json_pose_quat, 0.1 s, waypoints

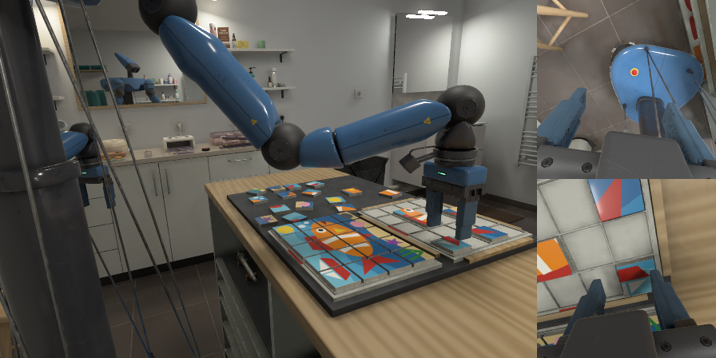R 80 -756 920, 0 -1 -100, -85 -53 0, 56. L 235 217 881, 0 0 -100, 0 -100 0, 94. Base. Camera -527 -567 1172, 94 25 -25, 25 -97 -6
{"right": {"position": [0.080, -0.756, 0.920], "rotation": [0.003, 0.874, -0.485, 0.002], "gripper": 0.056}, "left": {"position": [0.235, 0.217, 0.881], "rotation": [0.002, 1.000, -0.001, 0.000], "gripper": 0.094}, "base": [0.000, 0.000, 0.000]}

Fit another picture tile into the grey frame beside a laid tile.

{"right": {"position": [0.124, -0.744, 0.930], "rotation": [0.002, 0.834, -0.551, 0.001]}, "left": {"position": [0.236, 0.217, 0.881]}}
